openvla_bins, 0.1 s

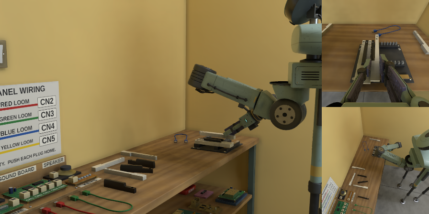R 314 118 1786, -69 53 50, 53 -11 84, 21. Base. Camera 440, 0 -99 -14

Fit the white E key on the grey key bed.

128 130 127 128 128 128 0 128 128 128
